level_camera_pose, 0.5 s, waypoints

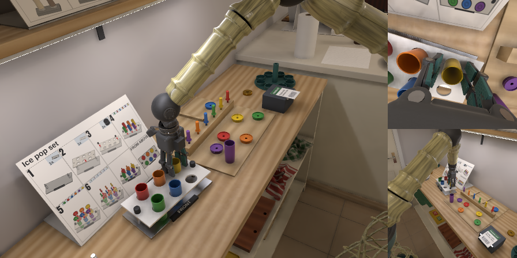R -123 679 759, 0 100 0, 65 0 76, 52. Base. Camera 1616, -5 58 82, 100 8 0
R469670440500600500565500576052 B500500500

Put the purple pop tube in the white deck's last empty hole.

R470655440
